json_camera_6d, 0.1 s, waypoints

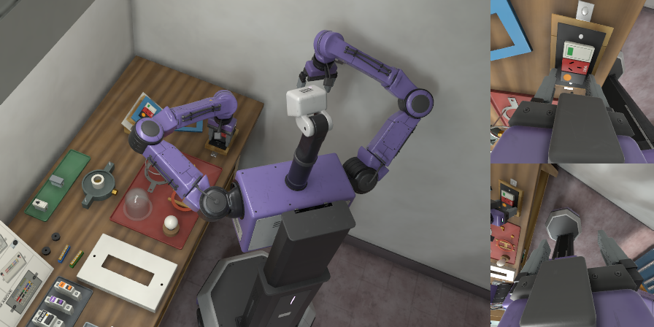R 233 -251 1798, -12 56 82, 95 -17 26, 94. L -96 -92 1987, -12 55 82, 93 36 -11, 57. Base. Camera 1632, 12 -56 -82
{"right": {"position": [0.233, -0.251, 1.798], "rotation": [-0.287, -0.811, 0.510, 0.950, -0.174, 0.259], "gripper": 0.094}, "left": {"position": [-0.096, -0.092, 1.987], "rotation": [0.359, -0.749, 0.557, 0.925, 0.364, -0.107], "gripper": 0.057}, "base": [0.000, 0.000, 0.000]}

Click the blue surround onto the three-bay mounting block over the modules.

{"right": {"position": [0.233, -0.251, 1.798], "rotation": [-0.287, -0.811, 0.510, 0.950, -0.173, 0.259], "gripper": 0.094}, "left": {"position": [-0.093, -0.104, 1.970], "rotation": [0.362, -0.745, 0.561, 0.924, 0.365, -0.112], "gripper": 0.057}, "base": [0.000, 0.000, 0.000]}
